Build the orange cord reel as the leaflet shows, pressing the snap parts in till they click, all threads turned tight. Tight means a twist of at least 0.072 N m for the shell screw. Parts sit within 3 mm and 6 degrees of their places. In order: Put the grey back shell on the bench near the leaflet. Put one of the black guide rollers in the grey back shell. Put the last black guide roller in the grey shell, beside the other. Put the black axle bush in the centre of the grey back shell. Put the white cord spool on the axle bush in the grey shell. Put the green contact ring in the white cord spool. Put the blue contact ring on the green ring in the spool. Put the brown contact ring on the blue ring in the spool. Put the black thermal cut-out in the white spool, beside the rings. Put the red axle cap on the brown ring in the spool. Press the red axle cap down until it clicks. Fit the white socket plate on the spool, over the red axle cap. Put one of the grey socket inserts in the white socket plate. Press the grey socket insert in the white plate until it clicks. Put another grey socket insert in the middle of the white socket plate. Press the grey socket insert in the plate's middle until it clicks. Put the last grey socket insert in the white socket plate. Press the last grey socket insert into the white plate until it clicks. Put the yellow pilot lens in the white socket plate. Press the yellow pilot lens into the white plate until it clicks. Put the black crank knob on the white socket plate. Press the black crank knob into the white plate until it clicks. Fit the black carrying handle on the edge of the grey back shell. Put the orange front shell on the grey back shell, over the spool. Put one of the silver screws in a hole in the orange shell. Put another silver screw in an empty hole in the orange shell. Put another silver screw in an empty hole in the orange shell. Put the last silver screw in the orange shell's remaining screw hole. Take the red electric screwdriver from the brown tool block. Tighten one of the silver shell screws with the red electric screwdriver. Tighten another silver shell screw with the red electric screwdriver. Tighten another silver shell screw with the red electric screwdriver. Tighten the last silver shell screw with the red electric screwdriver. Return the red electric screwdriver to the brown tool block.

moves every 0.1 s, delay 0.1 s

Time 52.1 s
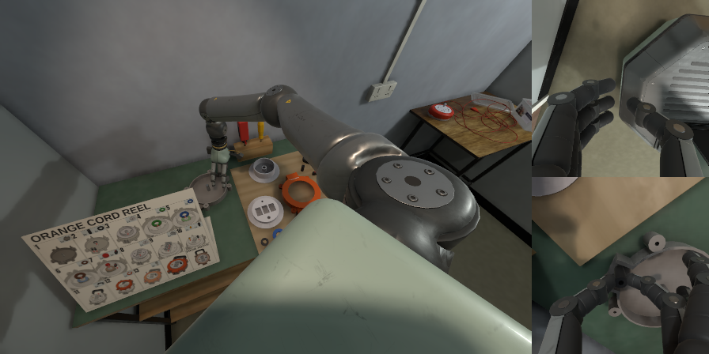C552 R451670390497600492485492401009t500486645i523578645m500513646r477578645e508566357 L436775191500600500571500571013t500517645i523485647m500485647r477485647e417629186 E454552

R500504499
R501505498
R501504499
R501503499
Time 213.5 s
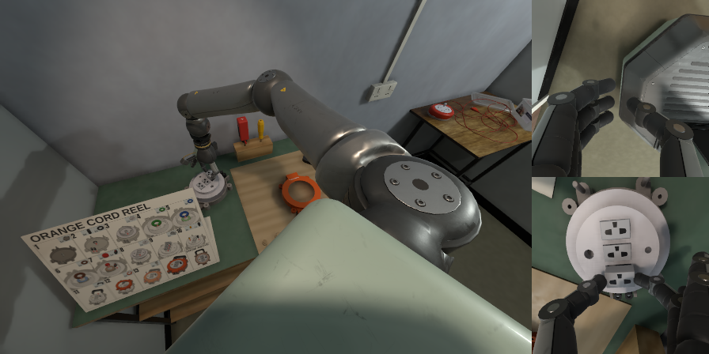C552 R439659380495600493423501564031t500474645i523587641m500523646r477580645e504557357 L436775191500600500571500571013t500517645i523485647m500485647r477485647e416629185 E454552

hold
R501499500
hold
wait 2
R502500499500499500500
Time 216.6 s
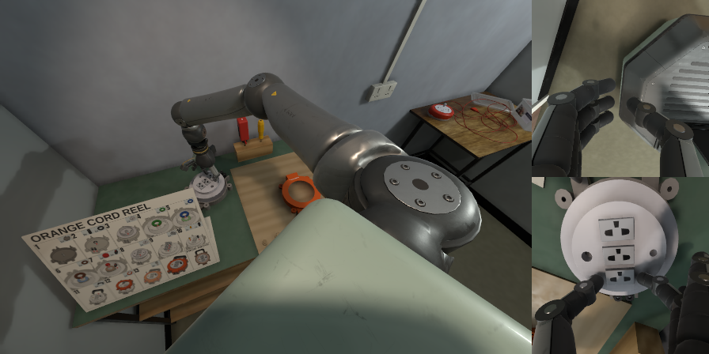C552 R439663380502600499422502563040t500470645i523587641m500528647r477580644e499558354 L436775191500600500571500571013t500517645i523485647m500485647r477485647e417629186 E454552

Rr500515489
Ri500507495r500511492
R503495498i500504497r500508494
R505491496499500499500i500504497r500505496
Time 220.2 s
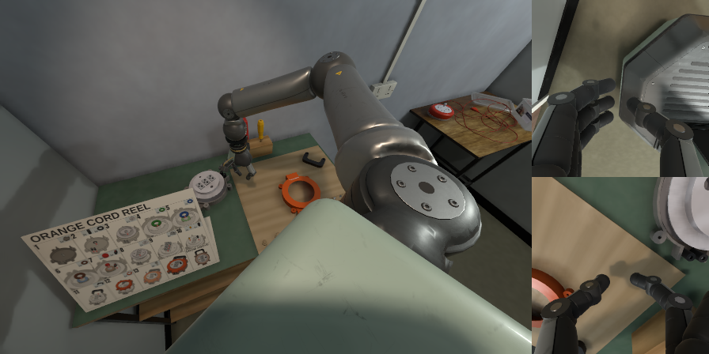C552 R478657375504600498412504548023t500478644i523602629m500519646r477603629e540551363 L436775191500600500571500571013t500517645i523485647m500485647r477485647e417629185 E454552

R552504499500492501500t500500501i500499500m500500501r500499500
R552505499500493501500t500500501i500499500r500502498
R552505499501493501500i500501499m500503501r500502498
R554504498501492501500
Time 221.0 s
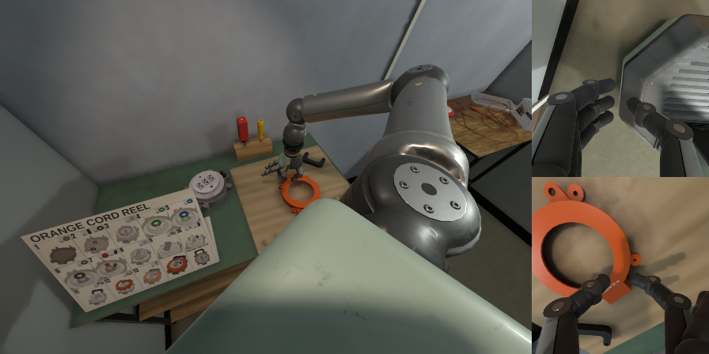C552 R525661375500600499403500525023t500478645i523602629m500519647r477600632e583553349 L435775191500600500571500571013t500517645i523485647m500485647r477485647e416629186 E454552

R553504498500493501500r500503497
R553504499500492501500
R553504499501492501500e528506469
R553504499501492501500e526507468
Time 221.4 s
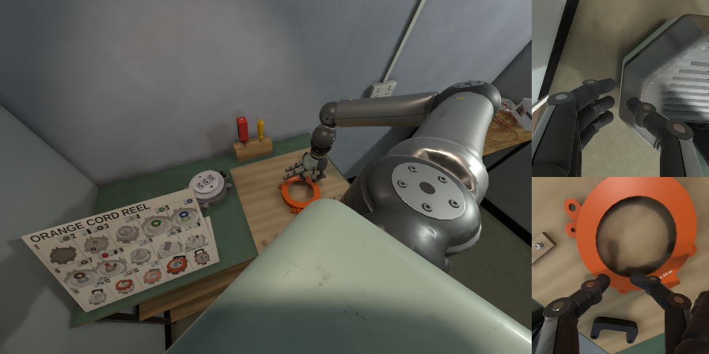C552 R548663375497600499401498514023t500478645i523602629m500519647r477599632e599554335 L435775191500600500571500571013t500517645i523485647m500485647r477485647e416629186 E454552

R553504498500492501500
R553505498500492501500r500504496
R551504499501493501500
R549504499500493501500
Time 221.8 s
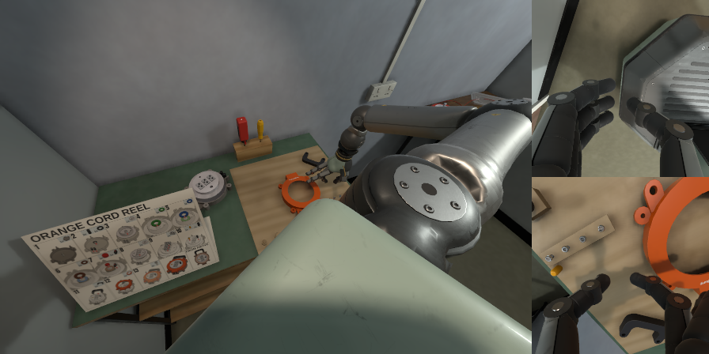C552 R571666375495600499400495501023t500478645i523602629m500519647r477600632e609556323 L435775191500600500571500571013t500517645i523485647m500485647r477485647e416629186 E454552

R542505498500493501500e507500487
R535507499500495501500
R524509499500496500500
R514509499501497500500
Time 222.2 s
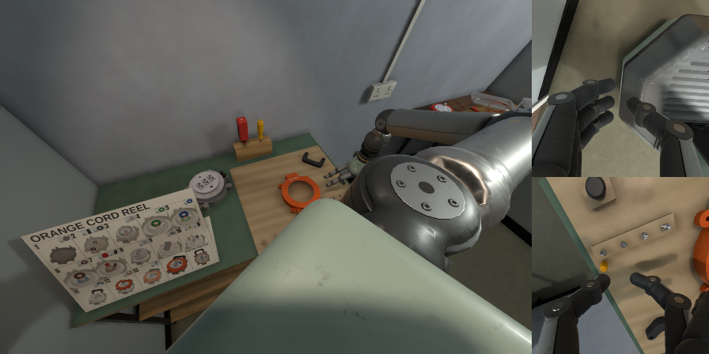C552 R590669375493600498401493492023t500478645i523602629m500519647r477600632e612555317 L435775191500600500571500571013t500517645i523485647m500485647r477485647e416629186 E454552

R506505499
hold
hold
hold
hold
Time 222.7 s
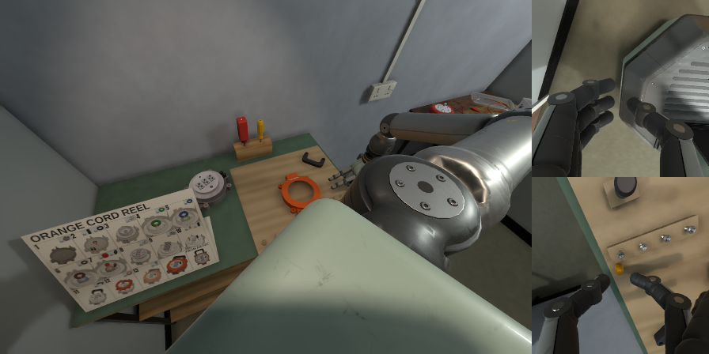C552 R594671375493600499401493489023t500478645i523602629m500519647r477600632e612555317 L435775191500600500571500571013t500517645i523485647m500485647r477485647e416629186 E454552

R499499499
hold
R499499499
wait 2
R500504498
R500510498500500499500
R500511498
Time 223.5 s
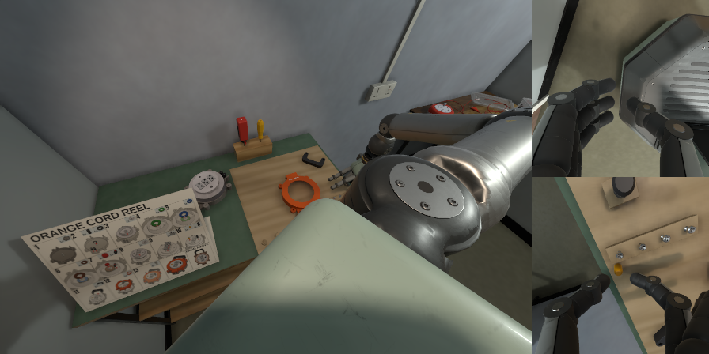C552 R593672375493600499401493489023t500478645i523602629m500519647r477600632e612556317 L435775191500600500571500571013t500517645i523485647m500485647r477485647e416629186 E454552

R500508499
R500504498
hold
hold
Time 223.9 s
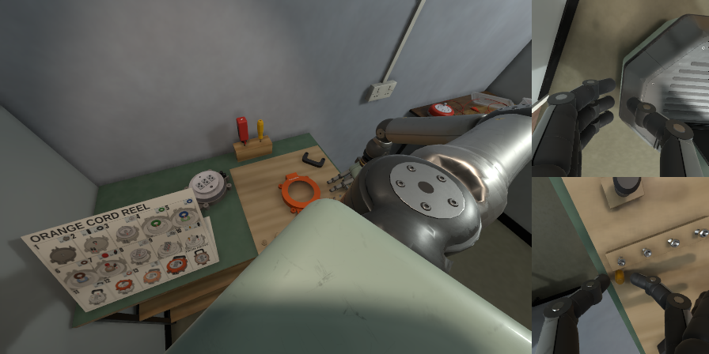C552 R593676375494600499401494489023t500478645i523602629m500519647r477600632e611556320 L435775191500600500571500571013t500517645i523485647m500485647r477485647e416629186 E454552

hold
Rt500505500m500496500r500503497
Rt500506500m500495500
Rt500506500m500495500
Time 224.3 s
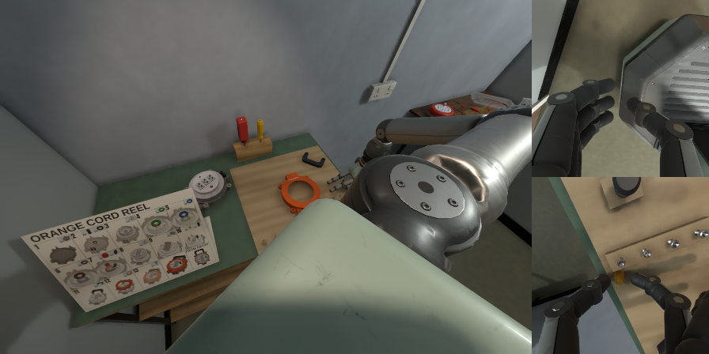C552 R593676375494600499401494489020t500480645i523602629m500518647r477600632e611556320 L435775191500600500571500571013t500517645i523485647m500485647r477485647e416629186 E454552

Rt500506500m500495500r500503497
Rt500506500m500495500
Rt500506500m500495500
Rt500502499m500498499
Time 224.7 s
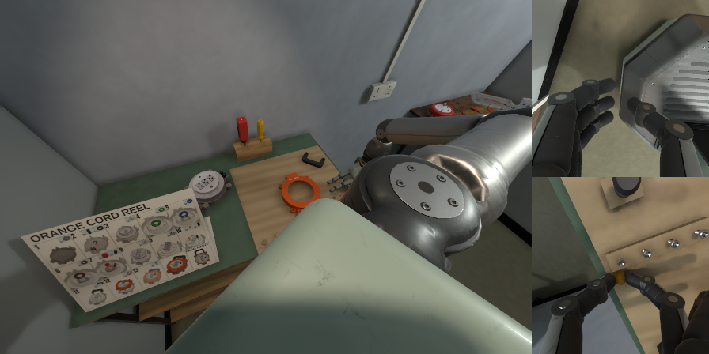C552 R593676375494600499401494489009t500486646i523602629m500513647r477599633e611556320 L435775191500600500571500571013t500517645i523485647m500485647r477485647e416629186 E454552

Rt500504498i500498502m500493497r500503498
Rt500507497i500494505m500489495r500499501
Rt500507497r500495504
Rt500507497i500494505m500489496r500493506
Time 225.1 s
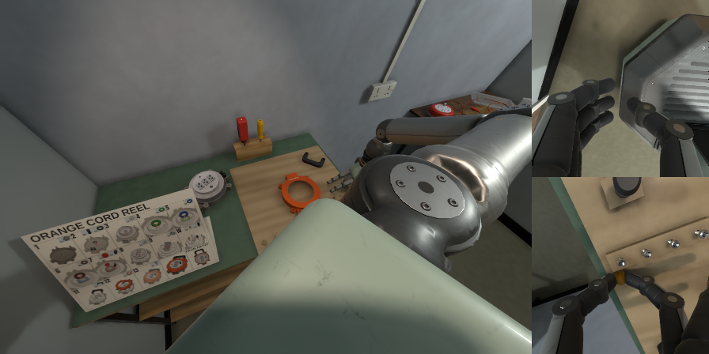C552 R593676375494600499401494489007t500487645i523599632m500512647r477599632e611556320 L435775191500600500571500571013t500517645i523485647m500485647r477485647e416629186 E454552

Ri500494505r500493505
Ri500493505r500494504
Ri500493505r500496503
Ri500493504
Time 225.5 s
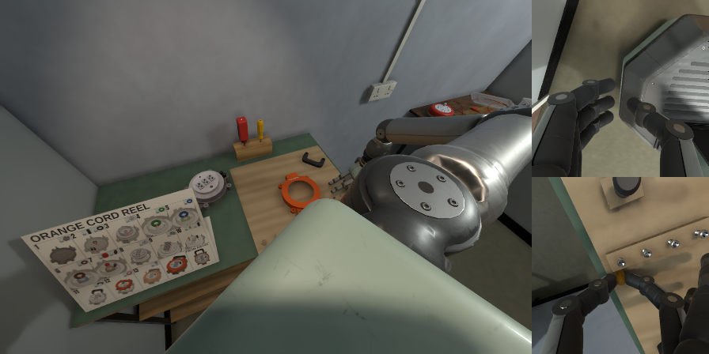C552 R593676375494600499401494489007t500487645i523592638m500512647r477588641e611556320 L435775191500600500571500571013t500517645i523485647m500485647r477485647e416629186 E454552

R499494499i500493504
R498486499i500494504
R491482499499499500500i500493504
R479483498e501502498
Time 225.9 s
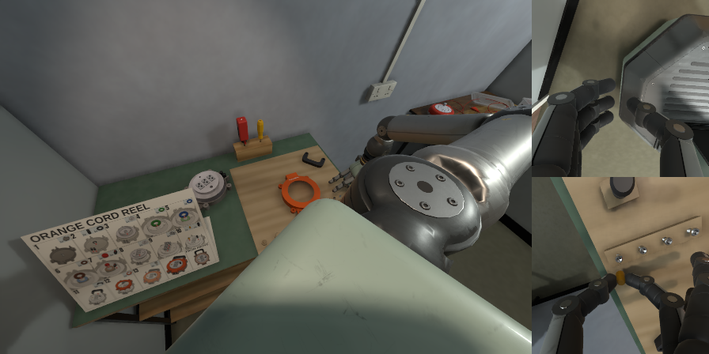C552 R593673375494600499401494489007t500487645i523585642m500512647r477589640e612555318 L435775191500600500571500571013t500517645i523485647m500485647r477485647e416629186 E454552

R465486498499499500500i500498501e498503503
R456490497499498500500i500499500
R450493497498497500500
R449494497498498500500
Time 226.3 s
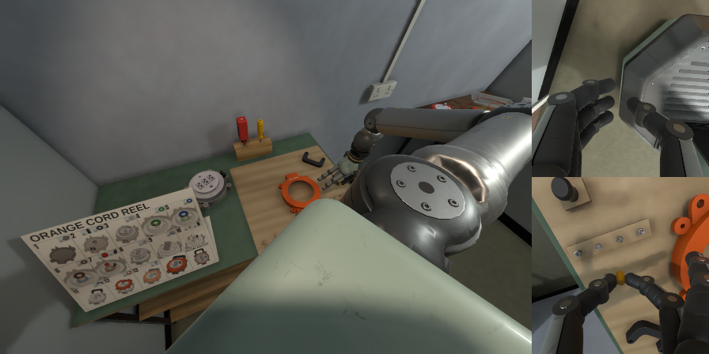C552 R577667374494600497401494486007t500487645i523581644m500512647r477589640e611555320 L435774191500600500571500571013t500517645i523485647m500485647r477485647e415629186 E454552

R448495498498498500500i500498501
R449495497498498500500
R449495496499498500500
R449494496499498500500
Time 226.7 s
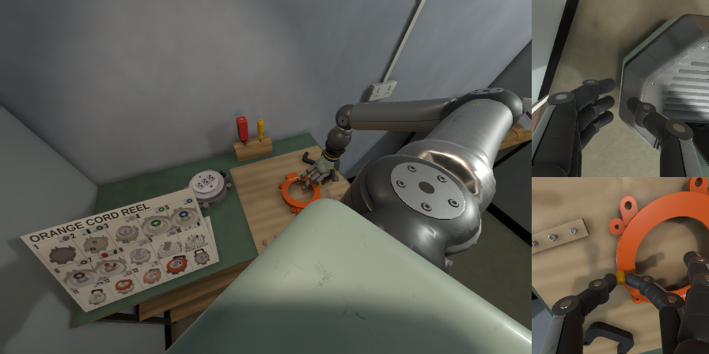C552 R554665373495600494402494483007t500487645i523579645m500512647r477589640e603555331 L435774191500600500571500571013t500517645i523485647m500485647r477485647e415629186 E454552

R449494497498498500500
R448495497498498500500
R448495497499497500500
R448494496499497500500e462494528
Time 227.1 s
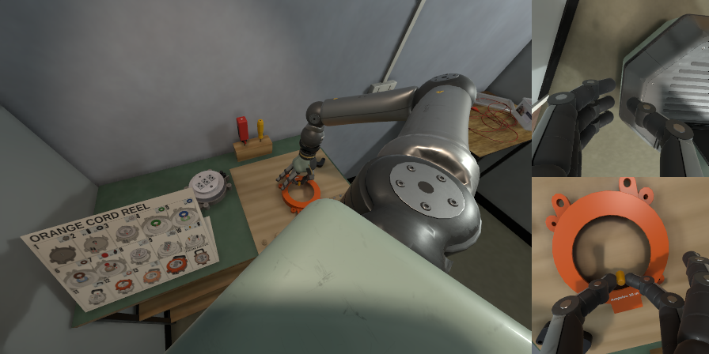C552 R531664372496600491402494480007t500487645i523579645m500512647r477589640e591554344 L435774191500600500571500571013t500517645i523485647m500485647r477485647e416629186 E454552

R449494496498498500500e459493525
R448494497499498501500e458494524
R449495497499498500500
R449494497499498500500
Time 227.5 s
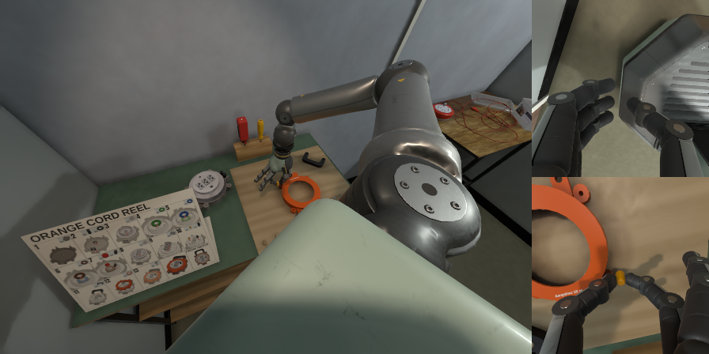C552 R509662371496599490403494477007t500487645i523579645m500512647r477589640e573552355 L436775191500600500571500571013t500517645i523485647m500485647r477485647e416629186 E454552

R449495496498498500500
R449494497498498500500
R450494497499498500500
R449495496499498500500
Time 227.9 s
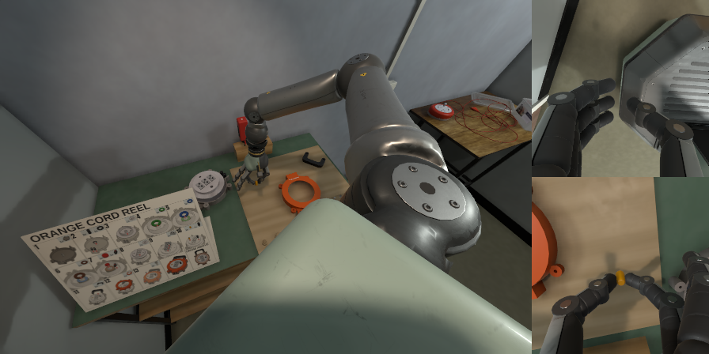C552 R486660370497599487404494474007t500487645i523579645m500512647r477589640e553551361 L436775191500600500571500571013t500517645i523485647m500485647r477485647e416629185 E454552

R449495496499498500500
R449494497499497500500e447497501
R450494497e448498497
R451495497500498500500 Le500500501
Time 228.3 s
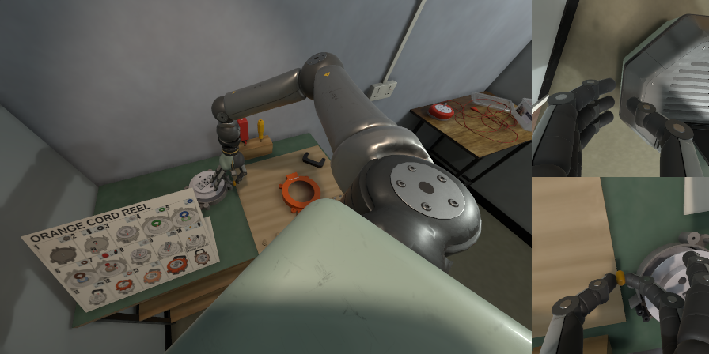C552 R464658369498599485405494471007t500487645i523579645m500512647r477589640e531551363 L436775191500600500571500571013t500517645i523485647m500485647r477485647e416629185 E454552

R456497497499498500500
R463499498499498500500
R471501498
R483507498500499500500
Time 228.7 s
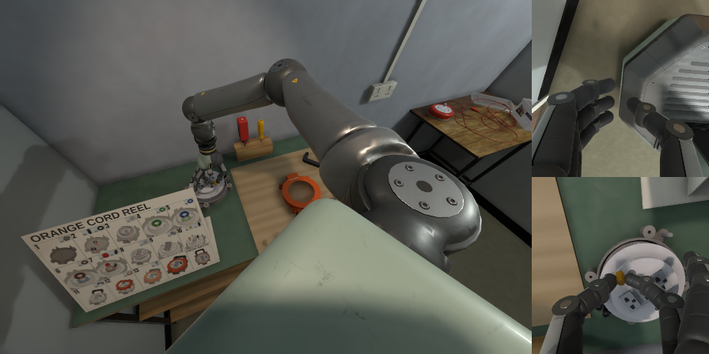C552 R445658368499599483405494468007t500487645i523579645m500512647r477589640e512553359 L436775191500600500571500571013t500517645i523485647m500485647r477485647e417629186 E454552

R492506499
R497503500
hold
R501499499
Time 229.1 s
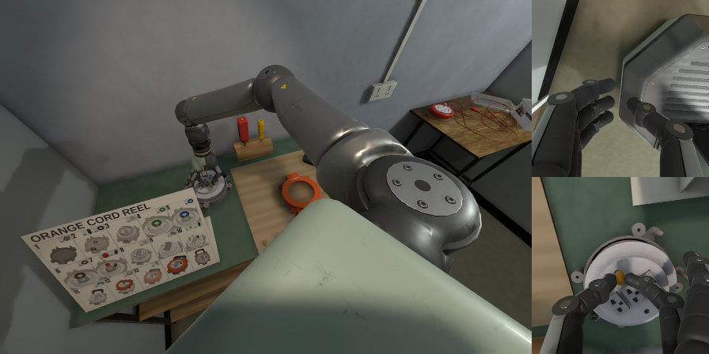C552 R441660368499599483405494468007t500487645i523579645m500512647r477589640e505555357 L436775191500600500571500571013t500517645i523485647m500485647r477485647e417629186 E454552

hold
R501500500499500500500
R502503501498500499500
R503504500
R502504500499500499500
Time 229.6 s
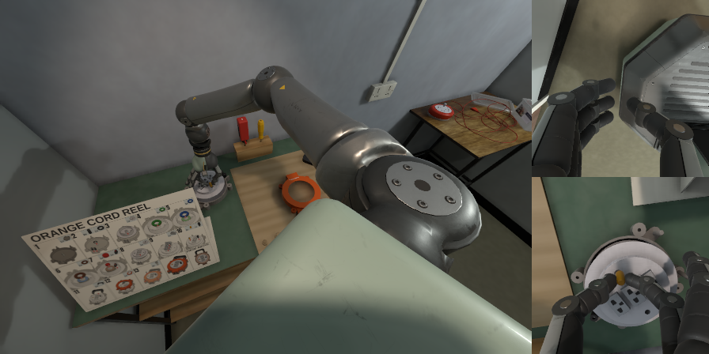C552 R441661368500598481405494468007t500487645i523579645m500512647r477589640e504556357 L436775191500600500571500571013t500517645i523485647m500485647r477485647e417629186 E454552

R501503500
R500501501
R500500501503500501500
R501501498507500502500
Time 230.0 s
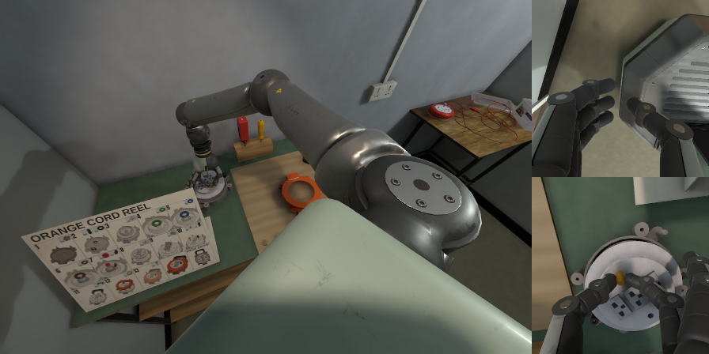C552 R442662369501598480405494468007t500487645i523579645m500512647r477589640e502557356 L436775191500600500571500571013t500517645i523485647m500485647r477485647e417629186 E454552

R502500496510500503500e513493506
R502500496510500504500
R502500496507500503500
R501499498
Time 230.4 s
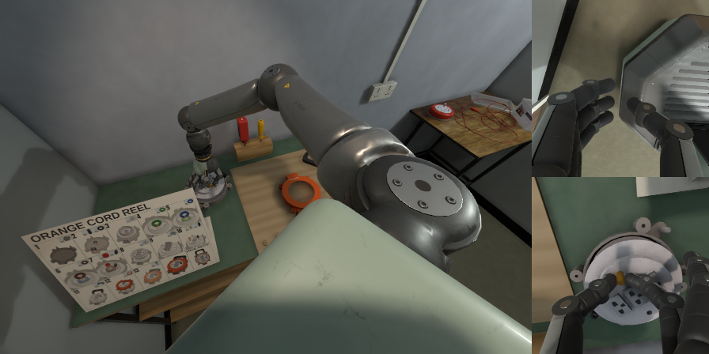C552 R442663368497600493406495467007t500487645i523579645m500512647r477589640e508555358 L436775191500600500571500571013t500517645i523485647m500485647r477485647e417629186 E454552

hold
hold
hold
hold
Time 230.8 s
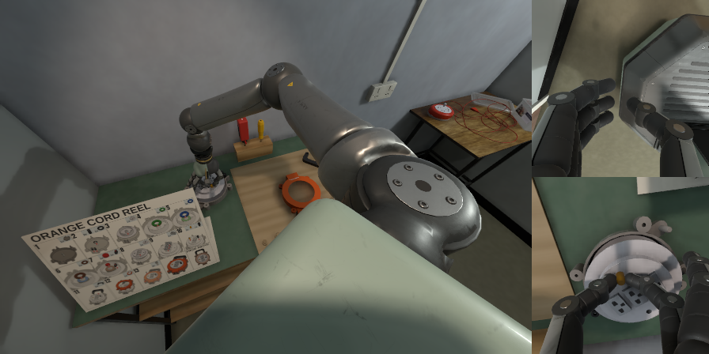C552 R442663368496600496406495467007t500487645i523579645m500512647r477589640e509554359 L436775191500600500571500571013t500517645i523485647m500485647r477485647e417629186 E454552

hold
R502500499
hold
hold
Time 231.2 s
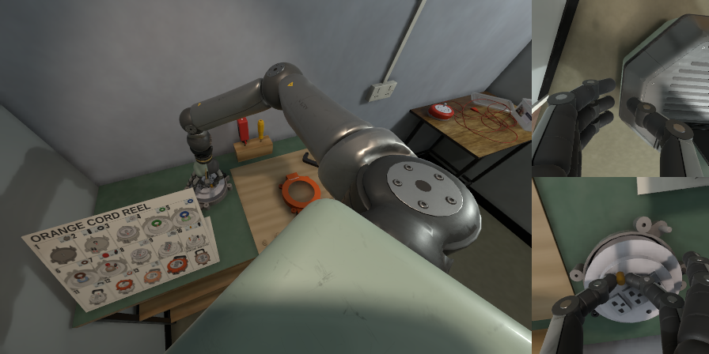C552 R442663368496600495406495467007t500488645i523579645m500512647r477589640e509554359 L436775191500600500571500571013t500517645i523485647m500485647r477485647e417629186 E454552

hold
Rt500503499m500494498
Rt500499500m500499500
Rm500501500
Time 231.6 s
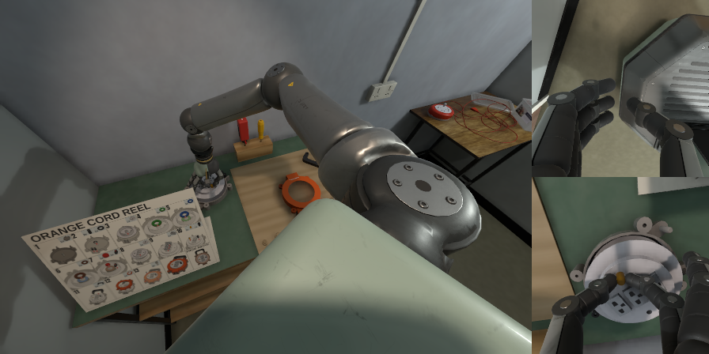C552 R442663368496600495406495467007t500487645i523579645m500513647r477589640e510555359 L436775191500600500571500571013t500517645i523485647m500485647r477485647e417629186 E454552

Rt500499500
Rt500499500m500501500
Rt500498500
Rt500494500i500502499m500505500r500501499
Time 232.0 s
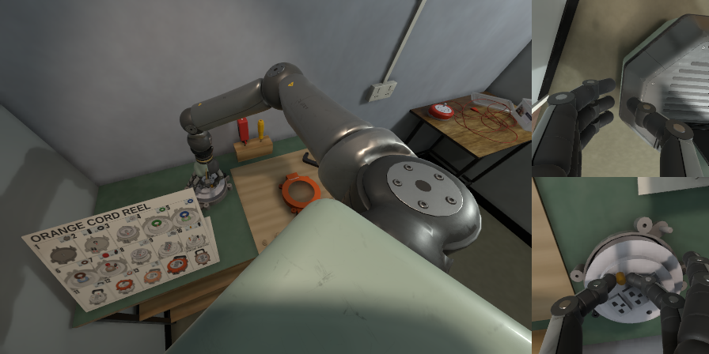C552 R442663368496600495406495467010t500486645i523579645m500515647r477589640e510555359 L436775191500600500571500571013t500517645i523485647m500485647r477485647e417629186 E454552

Rt500491500i500512493m500506499r500507495
Rt500491500i500514492m500504500r500506496
Rt500492500i500515491m500502500r500511491
Ri500513491
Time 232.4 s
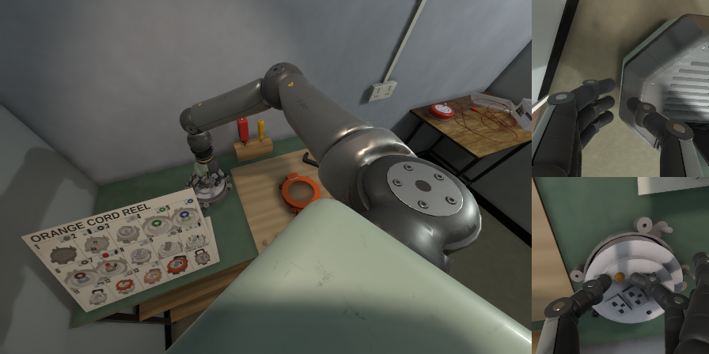C552 R442663368496600495406495467022t500479645i523589639m500519647r477593637e510555359 L436775191500600500571500571013t500517645i523485647m500485647r477485647e417629186 E454552

Ri500510492r500507494
Ri500507494r500505495
Rt500499500
R502496500501500498500t500501500r500502498
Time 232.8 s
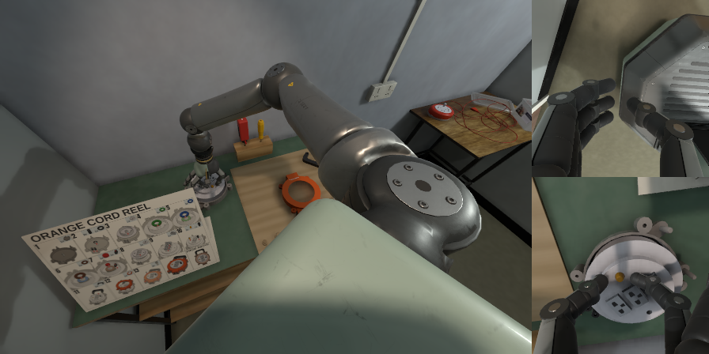C552 R442663368496600495406495467026t500476645i523601631m500519647r477601630e510555359 L436775191500600500571500571013t500517645i523485647m500485647r477485647e417629186 E454552

R503490500503500495500
R505489500504500494500t500502500i500501499r500501500
R509494502504500493500t500503500
R509498502503500494500
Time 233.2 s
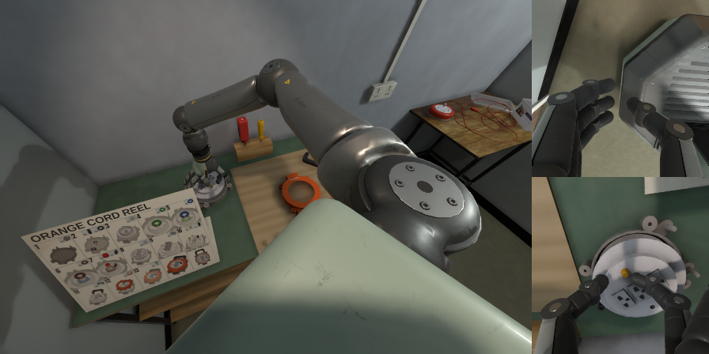C552 R444660368503600500406503467025t500477645i523602630m500519647r477603628e507552358 L436775191500600500571500571013t500517645i523485647m500485647r477485647e417629186 E454552

R506499501502500497500
hold
hold
hold
R501501500
